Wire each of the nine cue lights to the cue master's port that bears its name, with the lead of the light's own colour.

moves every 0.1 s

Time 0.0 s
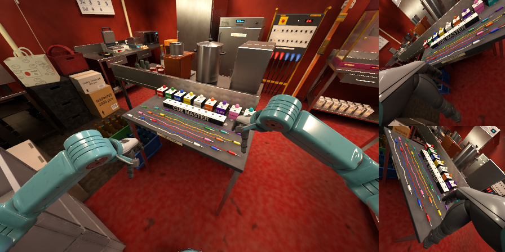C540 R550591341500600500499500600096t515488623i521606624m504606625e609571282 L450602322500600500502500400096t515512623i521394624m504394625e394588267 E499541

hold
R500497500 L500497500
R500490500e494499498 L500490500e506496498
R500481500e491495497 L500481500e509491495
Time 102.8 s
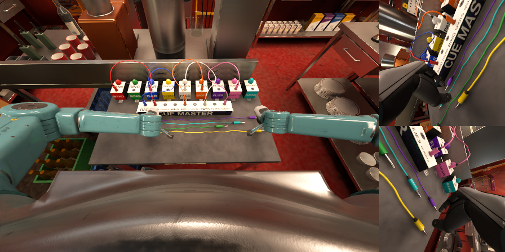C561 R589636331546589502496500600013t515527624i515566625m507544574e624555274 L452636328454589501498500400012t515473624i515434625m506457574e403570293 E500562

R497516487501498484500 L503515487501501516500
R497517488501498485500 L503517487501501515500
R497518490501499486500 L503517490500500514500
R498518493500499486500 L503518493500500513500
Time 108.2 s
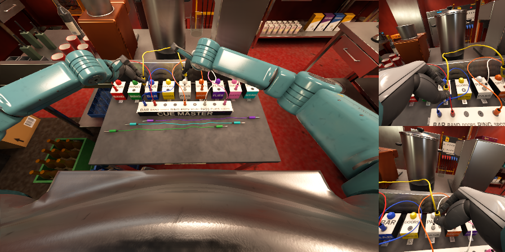C561 R497596376452585521540500592002t515535624i516558626m507545563e572562308 L450596362549585519536500407002t515465624i516441625m507455565e382559279 E500562

R465518511505501510500 L513521499504500490500
R471523509504500508500 L513528497503500492500
R478528508504500507500e479514494 L513534495503500493500
R484531506504501506500e483514493 L511538495503500494500
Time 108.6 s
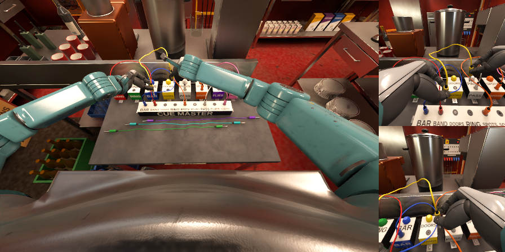C561 R480606381440575526541500591002t515535624i516558626m507545563e561569306 L457608361561575524536500407002t515465624i516441625m507455565e384568275 E500562

R489531504503500505500 L510538495502500495500
R493527502502500504500 L507533495501500496500
R496521502t501507498i501492497 L505524497
R498514501t501504499i501495498 L503515498501500499500
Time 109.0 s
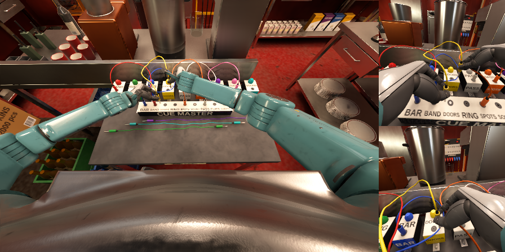C561 R477617382436571529541500591002t515535624i516558626m507545563e556574303 L460621359566571525536500407002t515465624i516441625m507455565e387576272 E500562

Rm500499501 L501507499
R500501500t500504499i501494498m500499502
Rt500505499
hold
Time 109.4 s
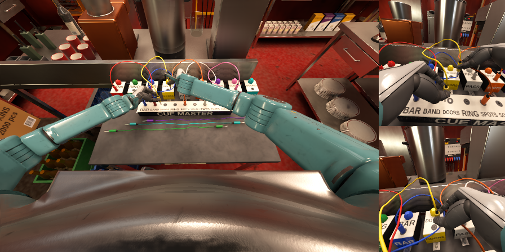C561 R476618382436571529541500591003t516534624i516558625m507544565e555575302 L460623359566571525536500407002t515465624i516441625m507455565e388578271 E500562

hold
R500487500 L507500503501500501500
R500474500500500501500 L514502505502500503500e511506508
R499470501501500501500 L514503505502500503500e511506508
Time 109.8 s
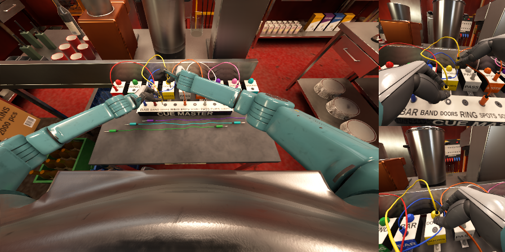C561 R476613382436571529541500591003t516534624i516558625m507544565e556573304 L463624360565572526536502407002t515465624i516441625m507455565e390579273 E500562

R496473502 L510505503502500502500
R492482503503500501500 L504507501
R489494504504500502500 L501508500
R491509503504500502500e490503498 L500509500
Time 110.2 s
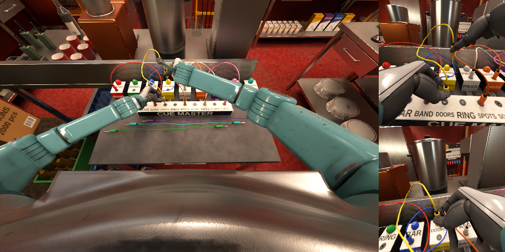C561 R473605384435569532541497591003t516534624i516558625m507544565e555571305 L466626361563572528535505407002t515465624i516441625m507455565e393581274 E500562

R495521502 L500510500i501508498m500501501
R498529501501500501500 L500508500t501493499i501509498m500501500
R499530500e491504496 Lt501492498i501510497m500500499
R499525500e493497500 Lt500490497i501511496m500499498
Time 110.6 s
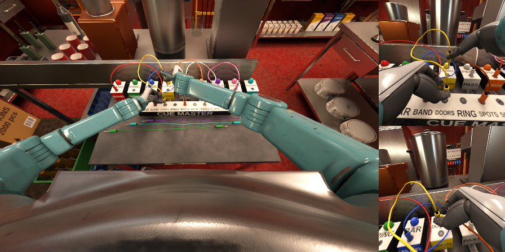C561 R472616384433567533541496591003t516534624i516558625m507544565e551573303 L466629361564572528535505407002t516466625i516442626m507456565e394583273 E500562

R500518501i501493498m500500501e494496501 Lt501488496i502512496m500499498
R501513500i501494499e496500500 Lt501487496i502512496m500500498
R500509500
R500509500
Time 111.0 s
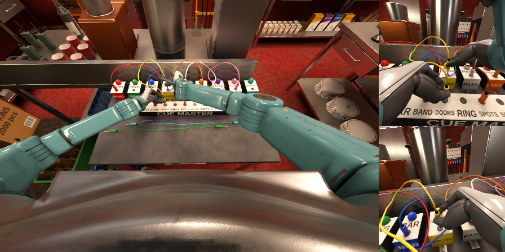C561 R472622384433567533541495591003t516534624i516558626m507544566e548573302 L466629361564572528535505407002t516466624i516442626m507455564e394583273 E500562

R500509500i501493498
R500506500
hold
Rt500507498i501492497
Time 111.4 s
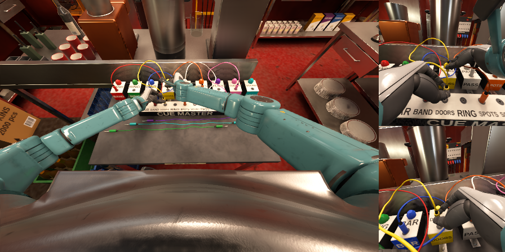C561 R472624384433567533541495591003t516533624i516558626m507544566e547574302 L466629361563572528535505407001t516466624i516442626m507455563e394583274 E500562

Rt500509498i501491497m500500499
R500502500
Rt500506498i501495498m499500501 Lt500492497i501508497m500500502
Rt499500499i500502499m499499505 Lt500499499i500500499m500503504
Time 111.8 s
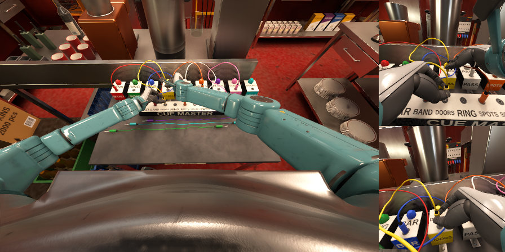C561 R472624385433567533541495591002t516534625i516557626m507544565e547574302 L466629361563572528535505407002t516466624i516442626m507455564e394583274 E500562

Rt499496500i499506500m500500504 Lt499504500i499494500m500501509
Rt499496500i499506500m500498505 Lt499505500i499493500m500501508
Rt499496500i499506500m500499504 Li499494500m500499507
Rt500498500i500502500 Lt500502500i500498500m499499504
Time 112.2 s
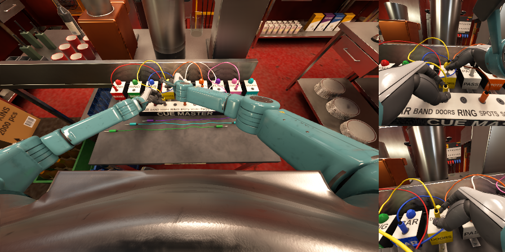C561 R472625384434567533541495591008t515530624i515564625m506543572e547574302 L466629361563572528535505407009t515470624i515436625m507457573e394583273 E500562

Rm500500502 Lm499499504
R500499500m500501502 L500499500
R499491501497500498500 L500493501498500498500
R498484502494500497500 L501487502496500496500
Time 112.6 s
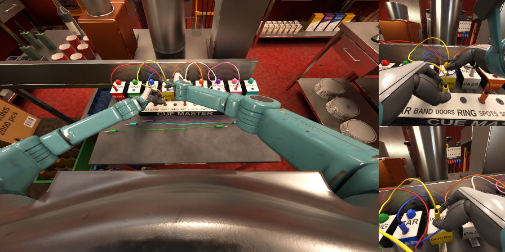C561 R472623384434568532541497591010t515529624i515564625m506543574e547573302 L466628361564572527536503407010t515471624i515435625m506456576e393582274 E500562

R498487502495500498500 L501490502
L500496501m500500498
hold
hold
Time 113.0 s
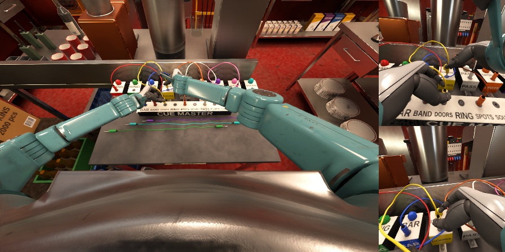C561 R471620385435571529541500591010t515529624i515564625m506544574e547570304 L466625361566571525536500407010t515471624i515436625m506456575e393580275 E500562

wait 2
R499500500t500505500i500496500 Lt500496500i500504500
hold
Ri500495500 L499499500t500496500i500505500
R500499500t500504500i500495500 Lt500496500i500505500
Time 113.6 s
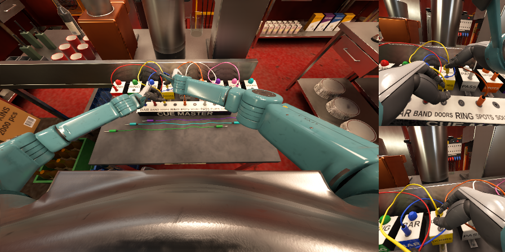C561 R471620385435571529541500591004t515533624i516560625m506544575e547570304 L466625361566571525536500407004t515467624i516440625m506456575e393580275 E500562

Rt500504500i501495500 Lt500496500i500505500
Rt500504500i501495500 Lt500496500i501505500
R500501500t500504500i501495500 Lt500496500i501505500
R500502500t500501499i500498499 L500502500t500499499i500502499
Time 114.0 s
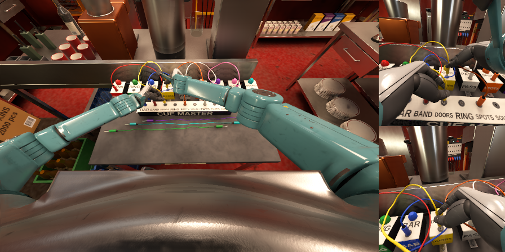C561 R471620385435571529541500591000t515536625i516556626m506544575e547570304 L466625362566571525536500407000t515464625i516444626m506456575e392580275 E500562

R500506499t500506498i500494498m500500498 L501505500t500495498i501506497m500500498
R501509499t501510496i502490496m500500497 L501509499t500492497i501508496m501500497
R502510500t501512496i502489496m500500497 L500510499t500491497i501509497
R502512500m500500497 L500512499t500490497i501509497m500500497
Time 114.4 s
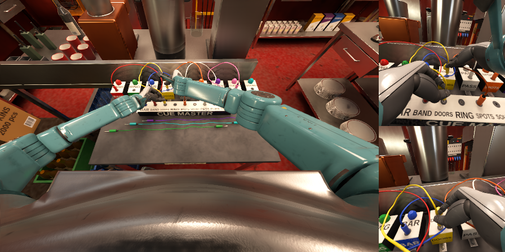C561 R471622385435570530541500591000t516537624i517555625m506544572e546571304 L466627362566571526536501407000t516464624i516445625m506456572e393581275 E500562

R500512500i501489496m500500497 L500513499t500489497i502510497m500500497
R501512499499500499500m500500497 L500513498499500500500i502511496m500500497
Lm500500497
R501511500m500500497 Lm500500497
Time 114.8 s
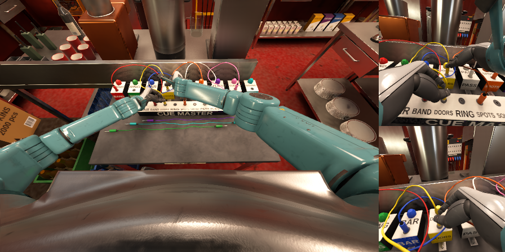C561 R471623385435570530541499591000t517537624i516554625m506544569e546572303 L466628362567570526535501406000t517463624i517446625m506456569e394582275 E500562

hold
Lm500500497
Rm500500497
hold
R501513499 L500513499m500500497
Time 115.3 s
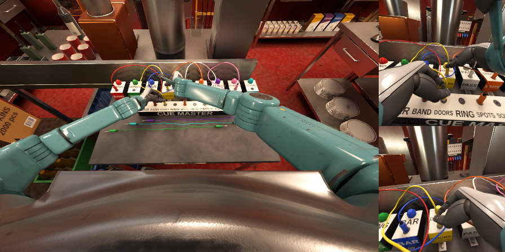C561 R471624385435570530541499591000t517537624i516554625m507544565e546572303 L466628362567570526535501406000t517463624i517446625m506455565e394582274 E500562

R501515499m500501498 L500516499
R501518500 L499519498
R500517500 L499521498
R500513499 L500516498
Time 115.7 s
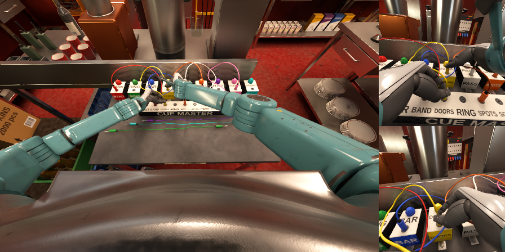C561 R471626385435570530541499591000t518537624i516554625m507545563e544573302 L466631362567570526535501406000t518464624i517446625m506455563e395583274 E500562

hold
hold
hold
hold
R501507499t499509497i502491497m500500501 L499507498t499491497i501509497m500500501
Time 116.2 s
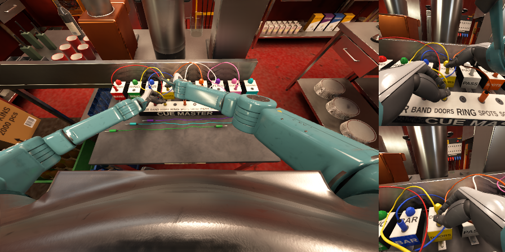C561 R471626385435570530541499591000t518537624i516554625m507545563e544573302 L466631362566570526535501406000t518463624i517446625m506455563e395583274 E500562

R501502499t498502499i500499499m500501503e505497503 L498502498t498498499i500500499m500502503e496496501
R505495497t498493500i499508500m500499506e513496505 L494495497t498506500i499491500m500501507e492492500
R510486495t497490500i498511500m500498509e523496506 L488487495t498509500i498489500e487488497
R515476491499499499500i498511500e532493508 L483479490499500501500t498510500i498489500m500500505e480482494
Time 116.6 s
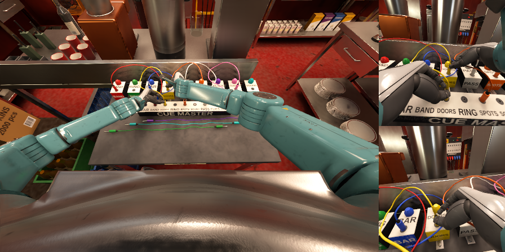C561 R474623383436571529541500591005t516532624i516560625m507544569e550571303 L464628360566571525535500406004t516468624i516439625m506456569e392580273 E500562

R519471488499498497500i499506500m500500505e537488510 L479474485499501503500t499505500i499494500m500500504
R521465486497496493500 L478471480498503507500i500498500
R522462482495494489500 L479471476496505511500m500500503
R523466479495492487500 L478474475495506513500
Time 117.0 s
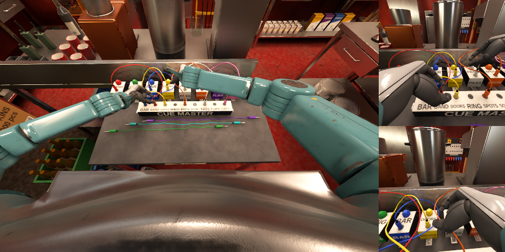C561 R483609377442578523537500593013t515527624i515566625m507544574e566564308 L454616352559578520532501405012t515473624i515433625m506457573e381568269 E500562

R526474477495491485500 L476479478495507514500
R529486476495491484500e527475504 L473486484495507515500
R531496475495491484500 L471491491496507516500
R533503475495491484500 L470496495496507516500
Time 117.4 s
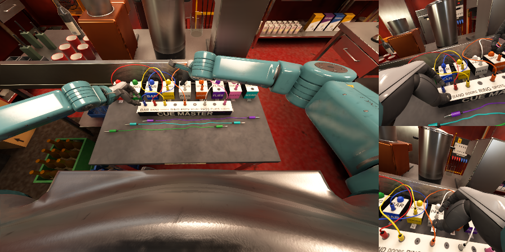C561 R495603366458590511524499597013t515527624i515566625m507544574e578554310 L442610345542590510522500403012t515473624i515433625m506457574e374557266 E500562

R534507474496491483500 L469498497496507516500
R535509474497491483500 L468499497497507517500
R534511473497491483500e521488496 L468500496498507517500
R533512475497492483500 L469504496498506516500
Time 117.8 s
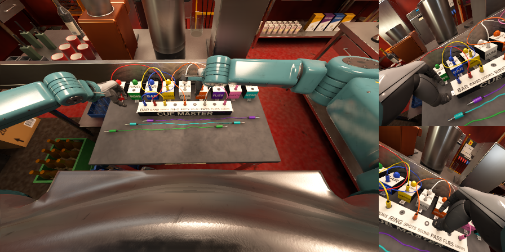C561 R511606354481598503511499599013t515527624i515566625m507544574e588550308 L427610343519598503512500401012t515473624i515433625m506457574e371551264 E500562

R532515477498493483500 L470508495498506516500
R531520479498494483500 L471514493498505517500
R530525481499494483500 L473520491499505517500
R528530484499495483500 L474527490500504517500
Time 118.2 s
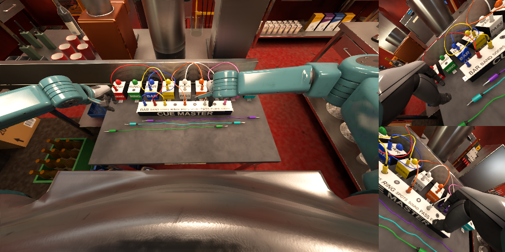C561 R526615345506600500501500600013t515527624i515566625m507544574e593549306 L414615340495600500504500400012t515473624i515433625m506457574e370550261 E500562

R526534486500496483500e497508499 L476531489500503517500
R522533489500498485500e494509500 L480532489500503515500
R518529492500498487500e493511500 L483529490500502513500
R513523494500499490500e494510500 L488522492500501510500
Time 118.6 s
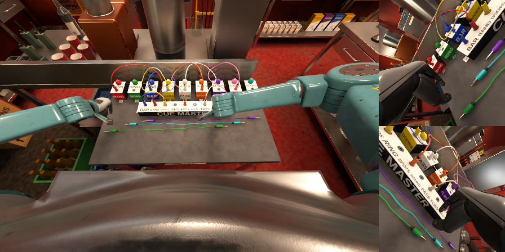C561 R535627340525597501497500600013t515527624i515566625m507544574e591554305 L405627335475597500500500400012t515473624i515433625m506457574e371554260 E500562

R508515496500499493500e494507501 L493515496500501506500
R503509498e496505500 L497509498500501503500
R501504500500500499500e497502500 L499505499500500502500
L500502500
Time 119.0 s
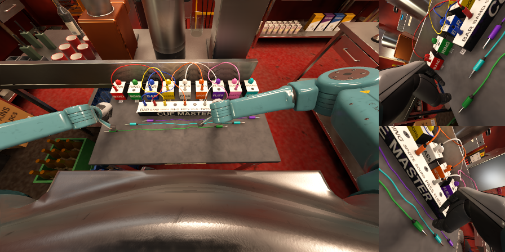C561 R539633339534594501496500600013t515527624i515566625m507544574e590556305 L402633334467594501498500400012t515473624i515433625m506457574e372556261 E500562

R500501500
hold
hold
R499506495501499493500 L502507495500500507500
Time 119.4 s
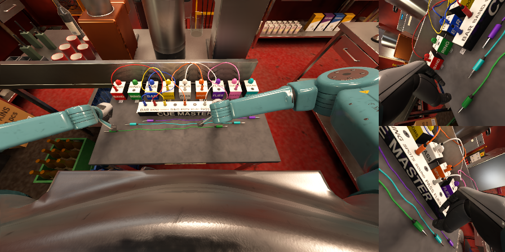C561 R539633339534594501496500600013t515527624i515566625m507544574e590556305 L402633334466594501499500400012t515473624i515433625m506457574e372556261 E500562

R498513490501498486500 L503513490500500513500e508513510
R497516488501497484500 L504516487500499516500
R497516488501497484500 L504515488500499516500
R497517489501498485500 L504517489500500515500
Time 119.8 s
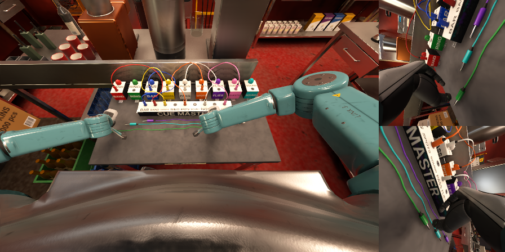C561 R539638335551586504493500600013t515527624i515566625m507544574e579561307 L402638330449586500500500400012t515473624i515433625m506457574e376563265 E500562

R498517491501498486500 L503518491500500514500
R498518493501499487500 L502519494500500514500
R498518496501499488500e473514497 L502518496500500512500
R499515497501499493500 L502514498500500507500
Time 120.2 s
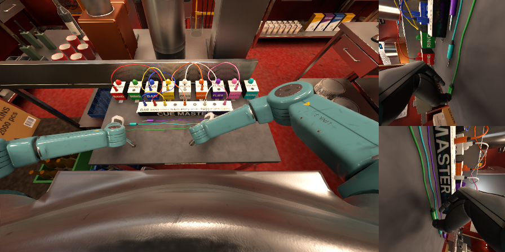C561 R538645331567574506491500600013t515527624i515566625m507544574e567568306 L403645326432574500500500400012t515473624i515433625m506457574e382572269 E500562

R499510497 L501510499
R500507497500500500500 L500508500
R500506498e501507496 L500506500
R500504499e502506496 L500503500
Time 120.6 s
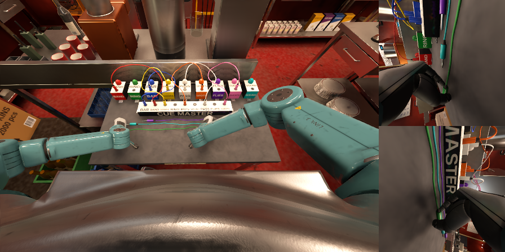C561 R538649330571570507490500599013t515527624i515566625m507544574e565571305 L403649326429571500500500400012t514473624i515434625m506457574e384574269 E500562

L500503500t501497500i500502500
Rt501500500 Lt502493499i501506499m500500497
Lt502488497i502510497
Rt501502500i500498500 Lm500500497
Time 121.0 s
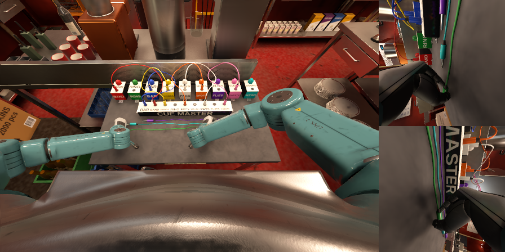C561 R538650330571570507490500599013t514527624i515567625m507544574e566572304 L403650326429571501500501400008t514469624i515435625m506457573e384575270 E500562

R500501503t501504500i500496500 L500502499t502492498i502508498m500500497
R500500506 L500501499m500500497
Rt501504500i501496500 Lt501496499m500500497
Ri500496500 L500501499t501496499i501507498m500500497
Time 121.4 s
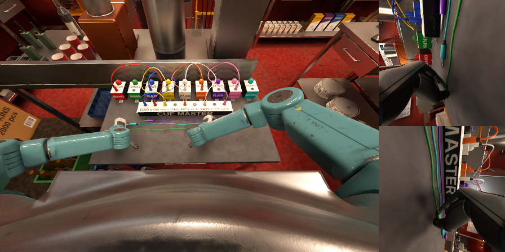C561 R538649332571570507490500599007t515531624i515562625m507544574e566571304 L403649326429571501500501400001t515464623i516439624m506457569e384574269 E500562

Rt500503500 Lt501495499i501508498m500500497
Rt500503500i500496500 Lm500500497
Rt500503500i500495500 Lm500500497
Rt500504500i501495500 Lt501494498m500499498
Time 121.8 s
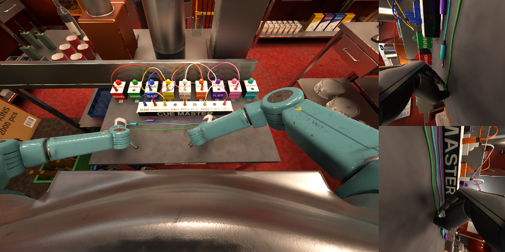C561 R538649332571571507490500599004t515533624i515560626m507544574e566571304 L403649326429571501500501400001t515464623i516440624m507457565e384574269 E500562

Rt501502500i501497499 Lm500499498
Rt501506498i501493497m500500498 Li501508498
R501500500t501510496i502488495m500500497 L500499499
R500491499500500502500 L500490499499500498500
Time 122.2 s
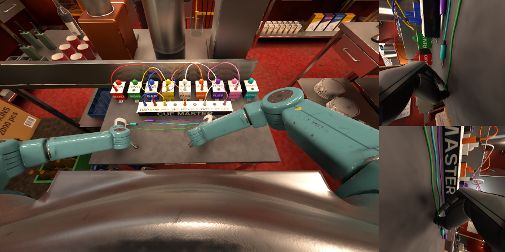C561 R538649332571571507490500599002t515534624i516558625m507544572e566571304 L403649326429571500500500400001t515464623i516440624m507456563e384574269 E500562

R498479499500500504500t501509497i502490497m500500497 L500479499500499496500t500494499i501506499m500499500
R497466501499502508500t501506499i501495499m500500497 L500467502500498492500t500498500i500502500
R497459505499505510500t501505499m500500497e520475509 L499459507500497489500t500499500i500501500m500500501e483473497
R496455511499508512500t501506498i501494498m500500497e520473508 L496455515501494487500t500498499i500502499m500501502e484470498
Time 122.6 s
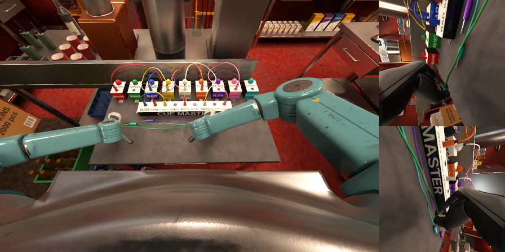C561 R537636332563578505493500600003t515534624i516558626m507544569e573564307 L403637327438578499502500400002t515465624i516440625m507455563e378566267 E500562

R495455516499510514500t501508498i501492497m500500497e519475506 L494455521501493486500t500496499i501504499
R494456519500511515500t501509498i501491497m500500497e517477504 L493456523501492486500t500497499i500503499m500500501
R493458519501511515500t501508498i501493498m500500497e514480503 L494458523501492485500
R491461519501510515500t500505499i500496499 L496461523502492485500m500500501
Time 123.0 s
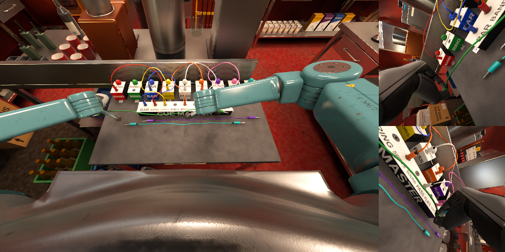C561 R534620338547588497507500600002t515534624i516558625m507544566e580554309 L402620335453588494512500401002t515465623i516440625m507456564e373555267 E500562

R488464519502509515500m500500499 L497464522503493485500
R486468519503508515500m500500501 L499468522503493484500
R484472519503508516500t501505499 L499471521504493484500
R482475519504507516500 L501475520504493484500
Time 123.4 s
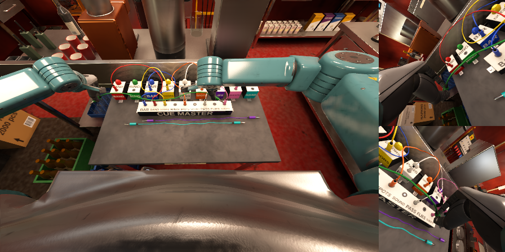C561 R527604348521598495521500598003t515534624i516559626m507544565e582549310 L402604346479598495524500403002t515465623i516440625m507456565e372550267 E500562

R480478519504507516500 L502478520505493484500
R479481518504506517500e498496501 L503481521505494484500
R479484517505505517500i501494498 L503484521506494484500
R479488514506504517500i501495498 L503488520506495483500
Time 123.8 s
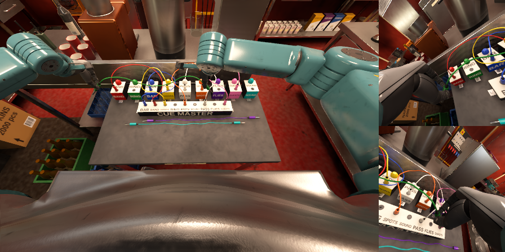C561 R518596355500600500529501596003t515534624i516559626m507544565e581548310 L404596354500600500532500405002t515465623i516440625m507456565e372548268 E500562

R479492512506503517500i501494498 L503492520506495483500m500500501
R479495510506503516500i501495499 L502495521507496484500
R480499508506502516500 L502499522507496484500
R480502507506501517500t501506498i501494498 L502503522507497484500
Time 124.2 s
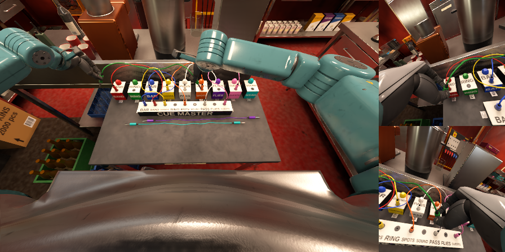C561 R507593361473596510534500594003t515534624i516559626m507544565e581552309 L406593364528595511539500408002t515465623i516440625m507456566e373550269 E500562

R480506505507500517500t501505498i501495498 L502506522508497484500
R481511503507499517500e504518493 L502509522508498484500
R481515501506499516500i500495499 L503513520507498485500i501504499
R483521500505499514500 L504518518507498487500i501503500e506511506
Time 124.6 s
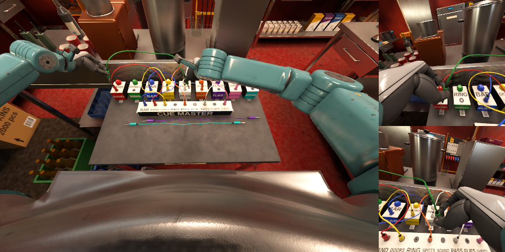C561 R497597363450585518534500594003t515534624i516559625m507544565e582560306 L408596374549585522542500409002t515465623i516440625m507456566e375554271 E500562

R484527498504499513500 L506523515506499488500
R486533496504499511500 L507527512505499490500i500503499
R487538494503500508500 L508531509504499493500i500504499
R489539494502500506500e492524487 L509531506503500495500
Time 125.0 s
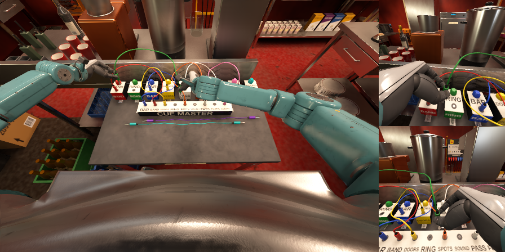C561 R490610361437575522533500594003t515534624i516559626m507544565e581573301 L411607380560574529544500410002t515465623i516440625m507456566e379561273 E500562

R492536495502500505500e493520489 L508529504503500496500
R495528496e494516491 L506524502502500497500
R497521497e495511493 L504518501
R499510499501500501500e497505496
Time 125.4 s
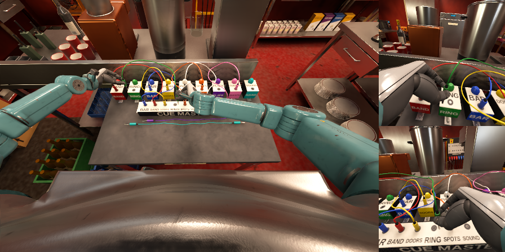C561 R488622360434571523533500595003t515534624i516559626m507544565e578579297 L414617381564571531543500410002t515465623i516440625m507456566e383566275 E500562

L500503500500499500500
R500500500
hold
hold
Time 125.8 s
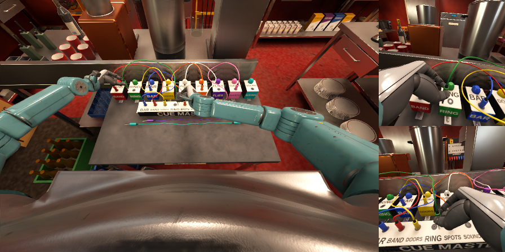C561 R487623359433571523533500595003t515534624i516559626m507544565e578580296 L414619381563571531544500410002t515465623i516440625m507456566e383567275 E500562

hold
hold
hold
hold
